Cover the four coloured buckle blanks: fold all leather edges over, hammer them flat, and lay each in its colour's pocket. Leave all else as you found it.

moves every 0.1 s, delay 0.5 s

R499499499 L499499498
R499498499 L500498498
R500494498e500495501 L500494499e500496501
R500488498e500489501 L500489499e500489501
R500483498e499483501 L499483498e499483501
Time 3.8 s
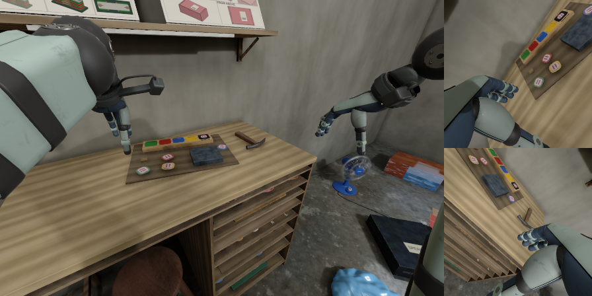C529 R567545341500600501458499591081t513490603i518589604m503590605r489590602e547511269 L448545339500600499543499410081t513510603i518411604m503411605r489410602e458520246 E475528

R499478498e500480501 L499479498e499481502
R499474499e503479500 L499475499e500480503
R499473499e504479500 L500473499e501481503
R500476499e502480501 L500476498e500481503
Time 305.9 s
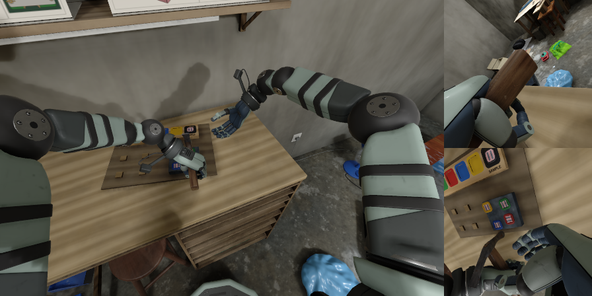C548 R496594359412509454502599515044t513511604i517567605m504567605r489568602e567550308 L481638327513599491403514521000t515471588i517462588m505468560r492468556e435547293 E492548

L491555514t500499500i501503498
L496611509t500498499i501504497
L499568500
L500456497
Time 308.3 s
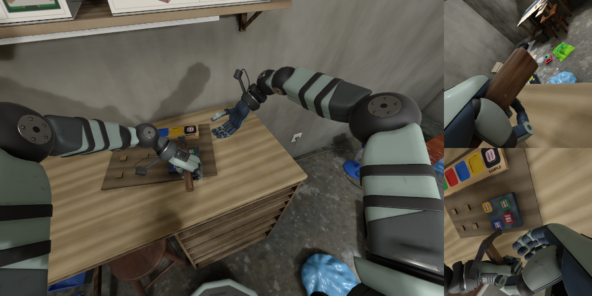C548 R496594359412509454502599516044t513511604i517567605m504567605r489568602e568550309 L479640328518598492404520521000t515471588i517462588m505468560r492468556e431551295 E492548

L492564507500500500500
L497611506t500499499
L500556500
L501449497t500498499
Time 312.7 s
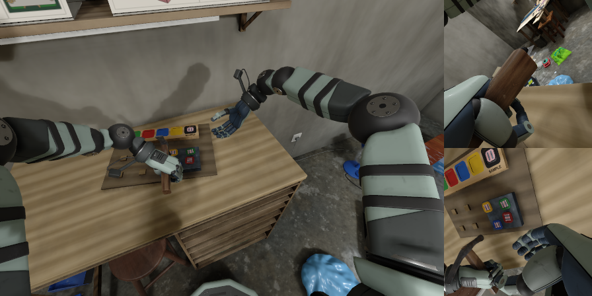C548 R496594359412509454502599515044t513511604i517567605m504567605r489568602e568550308 L464637324521597492406523524000t516471587i517461587m505467560r492468556e423549291 E492548

L515539504t500497498i502506495r501500497
L506598505
L500588500t500498499i502505496
L499492497t500497498i502506495r500500497e496494496
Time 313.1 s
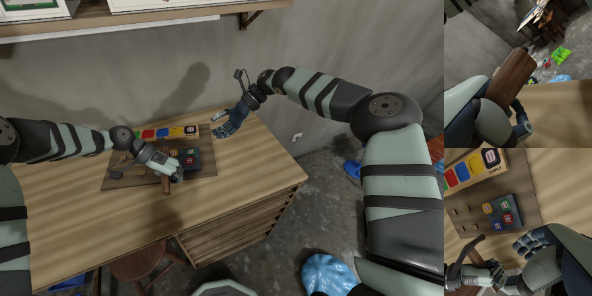C548 R496593358412509453502599516044t513511604i517567605m504567605r489568602e568550309 L466617324521598493406522525000t516471587i517461587m505467560r491468555e422536284 E492548

L499405497t500499499i502504496r500500497
L496408500t500498498i502505495r500499496
L490463507t500499499i502504497
L490539512i502504497r500500497
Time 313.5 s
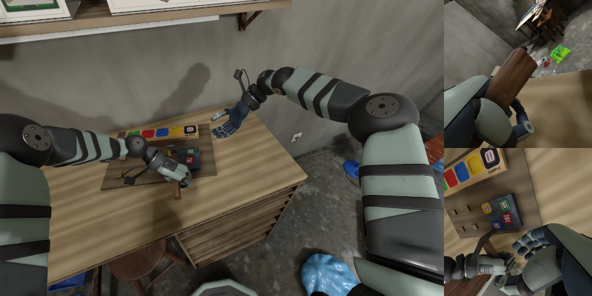C549 R496594358412509454502599515044t513511604i517567605m504567605r489568602e568550307 L470644324522597491406523525000t516471587i517461587m505468560r492469555e426553292 E492548

L494599510
L499589502
L501492497i502505496
L501405496i502504497r500500497
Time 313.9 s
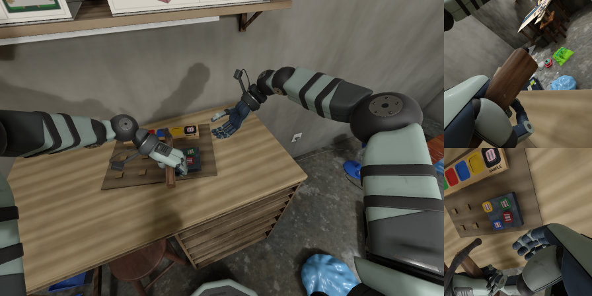C548 R496593359412509454502599516044t513511604i517567605m504567605r489568602e568550310 L467617328521598493406522525000t516471587i517461587m505467559r492469555e421537286 E492548

L501408494r500499496
L500459495
L499494500i502504496
hold
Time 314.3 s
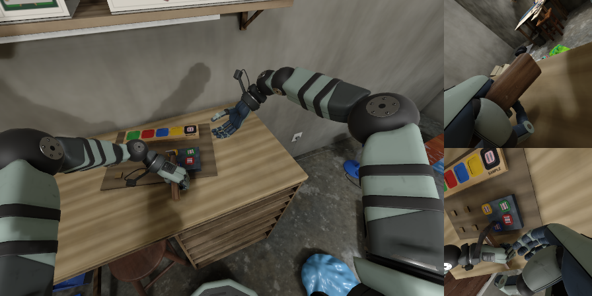C549 R496594358412509453502599515044t513511604i517567605m504567605r489568602e568550307 L467633327521597492406523525000t516471587i517461587m505467560r492469556e424552290 E492548

hold
hold
L503497485501501499500i502504497
L504507477501502498500
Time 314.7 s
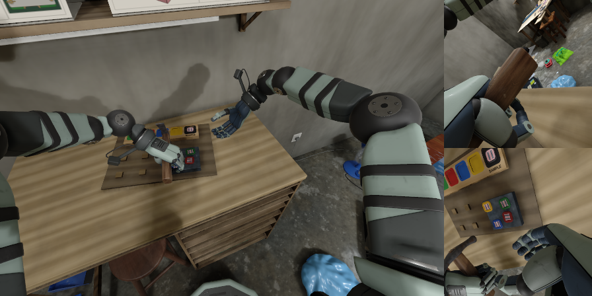C548 R496594359412509454502599515044t513511604i517567605m504567605r489568602e568550308 L466616328521597492406522524000t516471587i517461587m505467559r492469555e421539285 E492548

L503552483
L501601495
L499578500
L499483500
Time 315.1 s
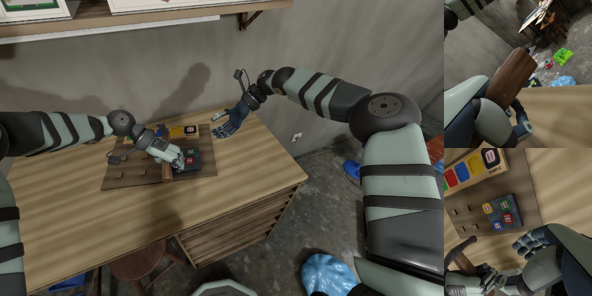C548 R496594358412509454502599515044t513511604i517567605m504567605r489568602e568550308 L467616326522597492406523525000t516471587i517461587m505467559r492469555e421538284 E492548

L498403498t499501500i501503498r500500497
L497411497t500499499i502504497m500500497r500499496
L491462501500500500500r500500497
L491536505r500500497
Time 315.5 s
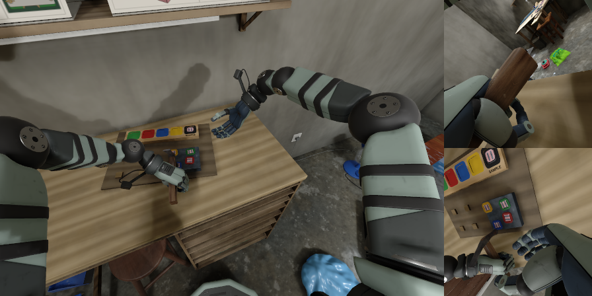C548 R496594358412509454502599515044t513511604i517567605m504567605r489568602e568550308 L468644322524597491407525527000t516471587i517461587m505468560r492469555e425553292 E492548

L495594506
L499595502
L500502499i502505496e497502499
L500412496i502504497
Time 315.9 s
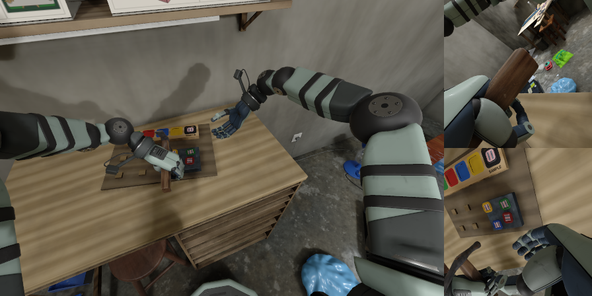C548 R496593359412509454502599516044t513511604i517567605m504567605r489568602e568550309 L465616323523597493407524526000t516471587i517462587m505467559r492469555e421536284 E492548

L508405495t499499499
L517452498t500498499i502505496
L516523504
L508588506
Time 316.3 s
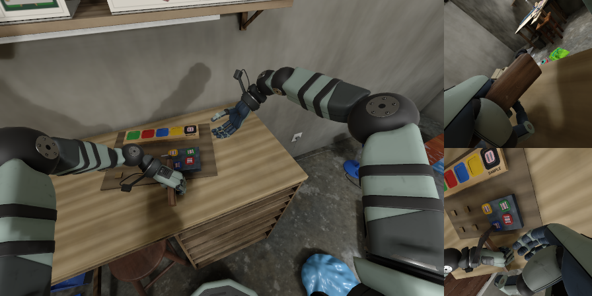C549 R496594358412509454502599515044t513511604i517567605m504567605r489568602e568550307 L465640323523597492407525526000t516471587i517462587m505468560r492469555e423551290 E492548

L501601502
L499515497
L499415496
L497402499i502504496
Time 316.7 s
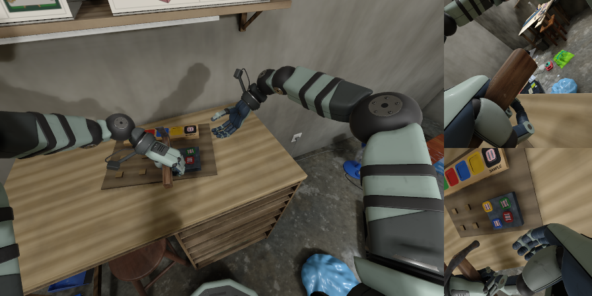C548 R496593359412509454502599516044t513511604i517567605m504567605r489568602e568550309 L469620325523597492407524526000t516471587i517462587m505467559r492469555e422539287 E492548

L491450506t499498498i502505495
L489523511i502505496
L493588510
L498602503i502505496
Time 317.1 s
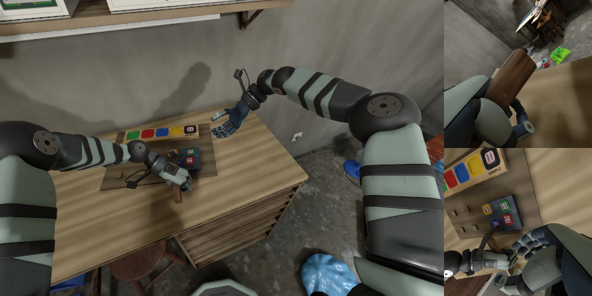C549 R496594358412509453502599515044t513511604i517567605m504567605r489568602e569550307 L470628324523597492407525526000t516471587i517461587m505468559r492469555e424543287 E492548

L500514498t500498498
L501414496
L502401494t500499499
L501449494t499498498i502505495
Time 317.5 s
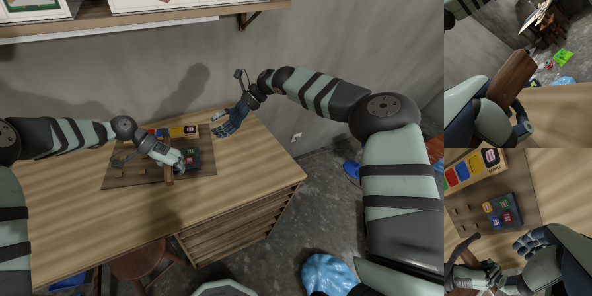C548 R496594359412509454502599515044t513511604i517567605m504567605r489568602e568550308 L466639328523597491407525526000t516471587i517461587m505467559r492469555e422550290 E492548

Li502505496
hold
hold
hold
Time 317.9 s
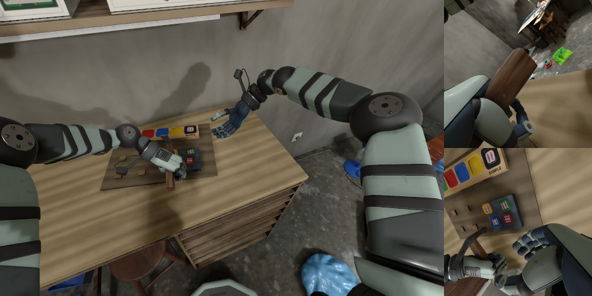C548 R496593358412509453502599516044t513511604i517567605m504567605r489568602e568550308 L466618328523597493407524526000t516471587i517461587m505467559r492469555e421541286 E492548

L501497496
L501497493501502500500
L501507491501503499500
L501554494
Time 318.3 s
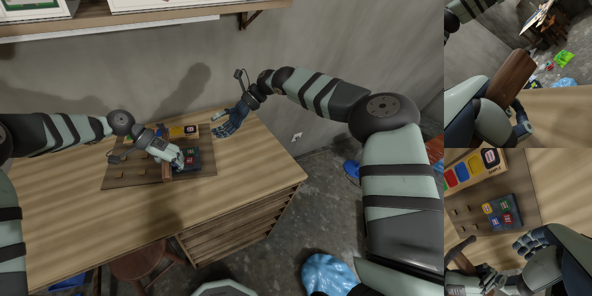C549 R496594358412509454502599515044t513511604i517567605m504567605r489568602e568550307 L466616328523597491407525526000t516471587i517461587m505467559r492469555e421540285 E492548

L500605498
L500573498t500499499
L500470498t500498498e494480491
L498399499t500500499i502504497
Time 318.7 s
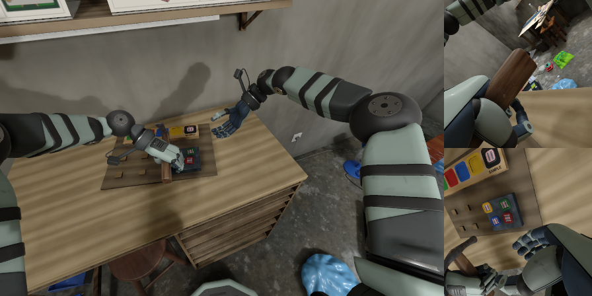C548 R496594358412509454502599515044t513511604i517567605m504567605r489568602e568550308 L466617326524597491407525528000t516471587i517461587m505467559r492469555e421540285 E492548

L495417498t499499499i502505496
L490475501i502504497
L492550505
L496603505i502504496
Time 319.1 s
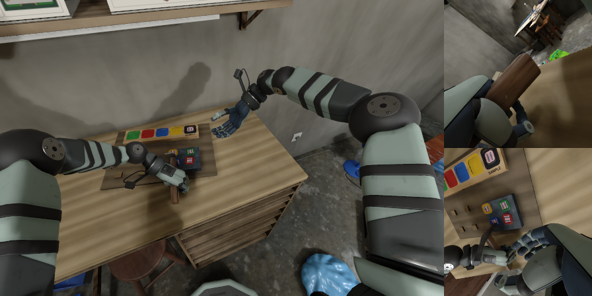C549 R496594358412509454502599515044t513511604i517567605m504567605r489568602e568550307 L467636325524597491408526528000t516471587i517461587m505467560r492469556e423550290 E492548

L500579501
L500482497
L501403496501500501500t500500499i502504497
L510411497t500499499
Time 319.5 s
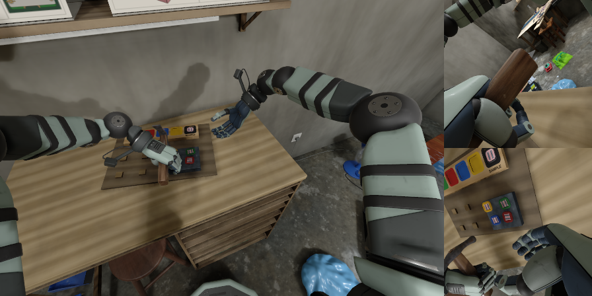C548 R496594359412509454502599516044t513511604i517567605m504567605r489568602e568550309 L464624328524597492408525528000t516471587i517461587m505467559r492469555e419545289 E492548

L518465500
L515538505
L506598505
L500590500
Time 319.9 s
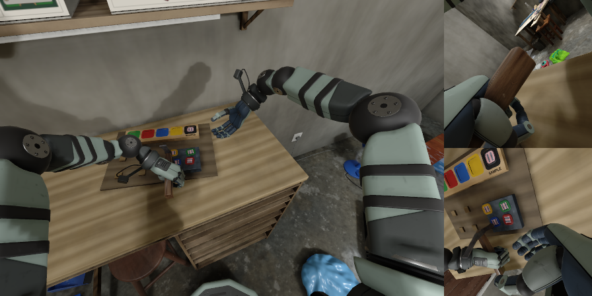C549 R496594358412509453502599515044t513511604i517567605m504567605r489568602e568550307 L464625327524597492408526529000t516471586i517461587m505467559r492469555e420545287 E492548

L499492497t499498499
L499405497t499499499
L496410500t499497499i502505496
L489463507t500498499
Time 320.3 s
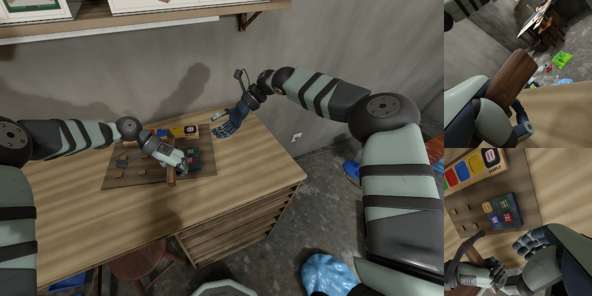C548 R496594359412509454502599515044t513511604i517567605m504567605r489568602e567550308 L469635329524597491408526529000t516471587i517462587m505467559r492469555e423553292 E492548

L488538511i502504496
L493596509i502505496
L499594501
L501503497
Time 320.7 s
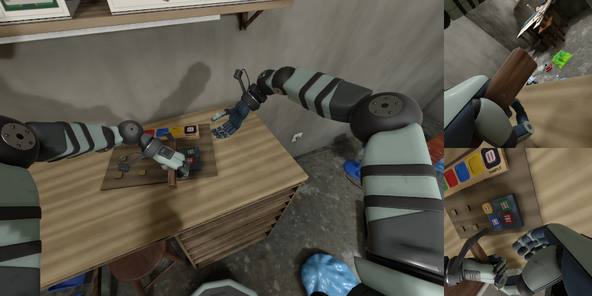C548 R496593358412509453502599516044t513511604i517567605m504567605r489568602e568550308 L468617329524597492408525529000t516471587i517462587m505467559r492469555e421542287 E492548

L501412496
L502404495t499500499i501503497e486447476
L501452495t499498498i502505495
L499489499i502505496
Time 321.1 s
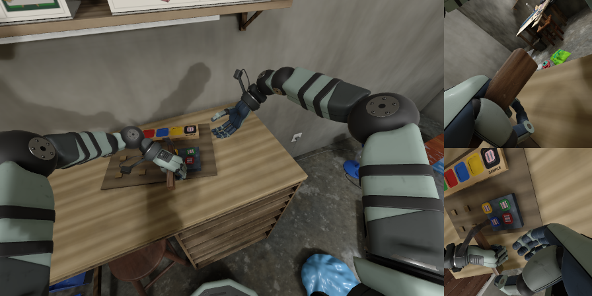C549 R496594358412509454502599515044t513511604i517567605m504567605r489568602e568550307 L466644331525596491408526529000t516471587i517461587m505468560r492469555e422563293 E492548

hold
hold
hold
L501497495
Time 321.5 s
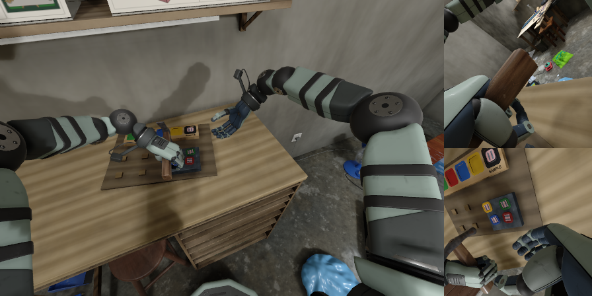C548 R496594359412509454502599516044t513511604i517567605m504567605r489568602e568550309 L465615332524597491408525529000t516471586i517461587m505467559r492469555e418545288 E492548

L502498488
L504508482501500500500
L503552486
L501600494
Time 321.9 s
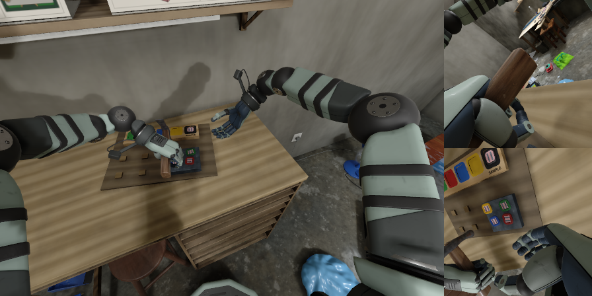C548 R496594358412509454502599515044t513511604i517567605m504567605r489568602e568550308 L465616331524597491408526529000t516471587i517461587m505467559r492469555e418545287 E492548

L500579499
L500481500
L499403499t500500499i502504497
L496410497t500499499i502504496
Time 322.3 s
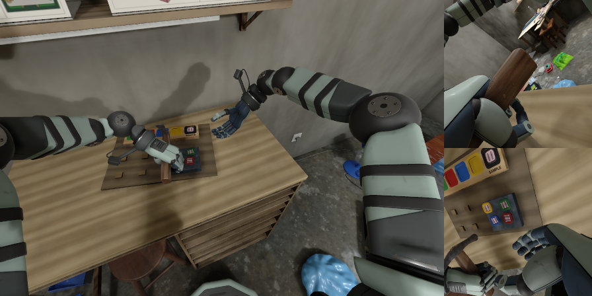C548 R496594359412509454502599516044t513511604i517567605m504567605r489568602e568550309 L466630327524597491408526529000t516471587i517461587m505467559r492469555e420545289 E492548

L490463499
L491536504i502504497
L495595505
L499594501
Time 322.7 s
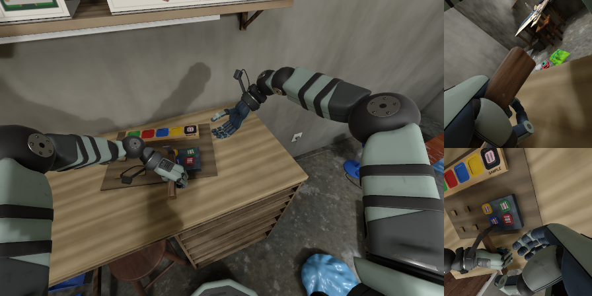C549 R496594358412509453502599515044t513511604i517567605m504567605r489568602e568550307 L466625326525597492408526529000t516471587i517461587m505467559r492469555e421545287 E492548

L500503498i502505496
L500412497
L507404497t499500499i501503497
L517451500t499498499i502505496
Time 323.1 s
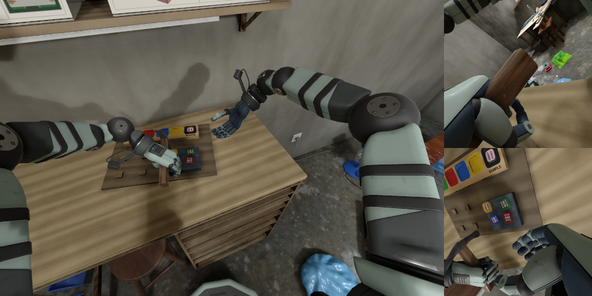C548 R496594359412509454502599515044t513511604i517567605m504567605r489568602e568550309 L463634328525597491408526529000t516471587i517461587m505467559r492469555e420553291 E492548

L516524505
L508589507
L501602502
L499514498
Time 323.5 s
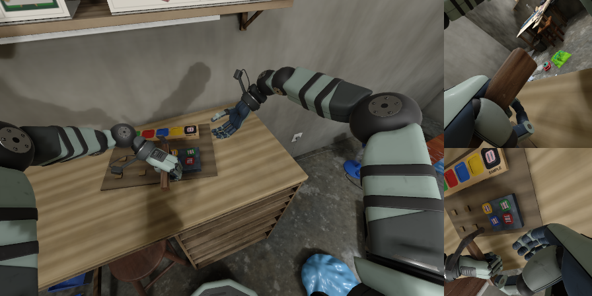C548 R496594358412509453502599516044t513511604i517567605m504567605r489568602e568550308 L464618328524597492408526529000t516471587i517461587m505468559r492469555e419543286 E492548

L499414496502500500500t500498498e489446478
L496402498t500499499e482450474
L489450504t500497498i502506495
L487522510t500498499i502505496
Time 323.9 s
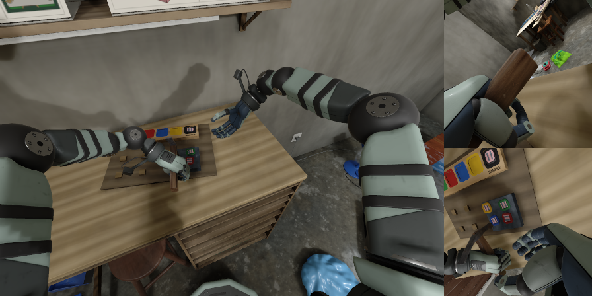C549 R496594358412509454502599515044t513511604i517567605m504567605r489568602e568550307 L468643329525596490408526529000t516471587i517461587m505468559r492469554e424560294 E492548

L492586508
L498604502e506570523
L500524498t499498498i502505495e499515503
L500424497
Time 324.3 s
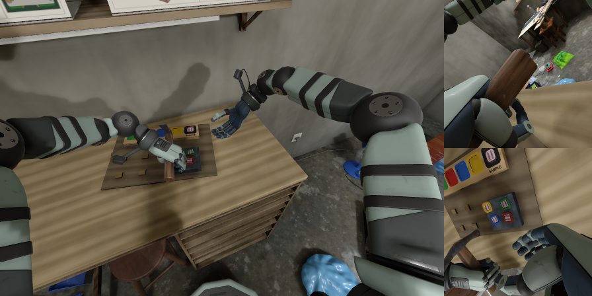C548 R496593359412509454502599516044t513511604i517567605m504567605r489568602e568550309 L466615331524597492408526529000t516471587i517461587m505467559r492469555e418544288 E492548

L501398495t500500499i502504497
L502440495t500498499i502505496
L500483498
hold
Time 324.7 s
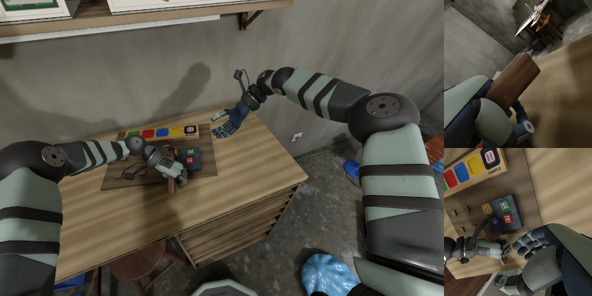C549 R496594358412509454502599515044t513511604i517567605m504567605r489568602e568550307 L464642332525596491408526529000t516471587i517461587m505468560r492469555e420561292 E492548

hold
hold
hold
R489501494500505501500t500498500i500502500m500503500r500502500
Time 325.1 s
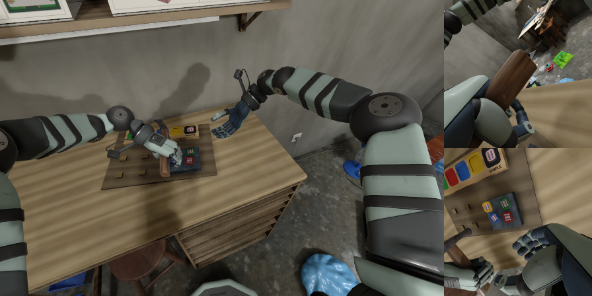C548 R496594359412509454502599516044t513511604i517567605m504567605r489568602e568550309 L464615333524597492408526529000t516471587i517461587m505467559r492469555e416546287 E492548

R475505493500509502500
R466507491500512503500
R463507490500514503500 L500499499
R465506489499514504500
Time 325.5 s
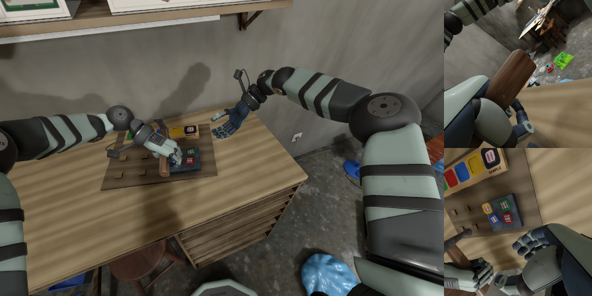C548 R496594358412509454502599515044t513511604i517567605m504567605r489568602e568550308 L464616332525596491408526529000t516471587i517461587m505467559r492469555e416546286 E492548

R468504490500512504500 Lt499498498
R473504492500510503500
R478504493500509502500
R487502496
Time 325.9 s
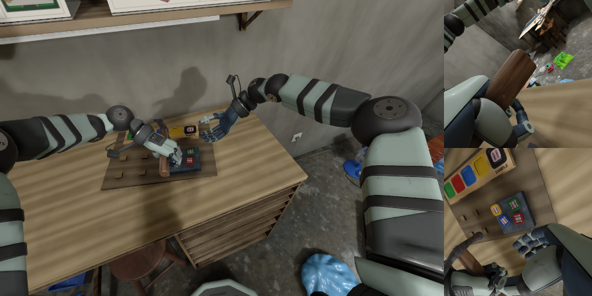C548 R481597355404505471501599515048t513509604i517569605m504570605r489570602e571553308 L464616332525596491408526529000t516471587i517461587m505467559r492469555e416546286 E492548

hold
hold
hold
hold
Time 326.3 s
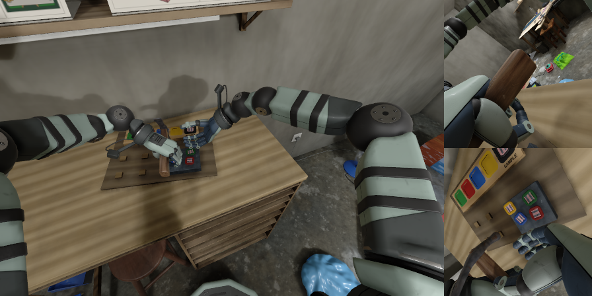C548 R470599353401501485498599514048t513509604i517569605m504570605r489570602e570556309 L464616332525596491408526529000t516471587i517461587m505467559r492469555e417546286 E492548

hold
R502500499
hold
hold
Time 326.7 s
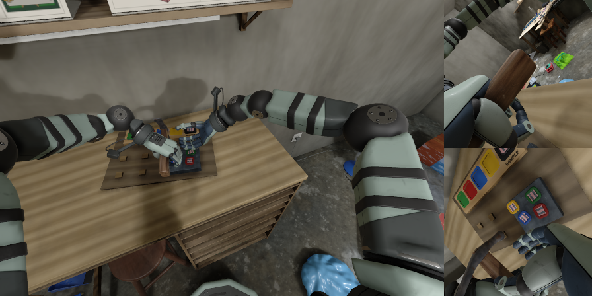C548 R469599353401501485498599514048t513509604i517569605m504570605r489570602e570556310 L464616332525596491408526529000t516471587i517461587m505467559r492469555e416546286 E492548

hold
R492498497
R483498496
R477499495
R477500495 Lt499499498
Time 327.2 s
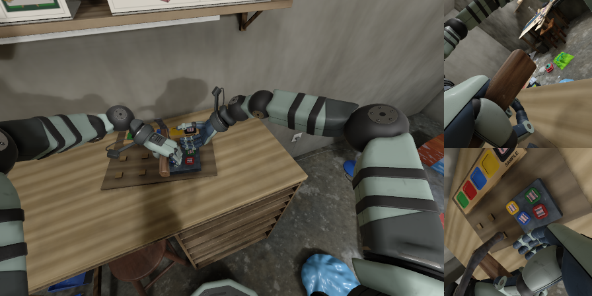C548 R470599354401501485498599514048t513509604i517569605m504570605r489570602e570557310 L464616332525596491408526529000t516471587i517461587m505467559r492469555e416546286 E492548

R480499496
R485499496
R493499497 Li502504496
hold
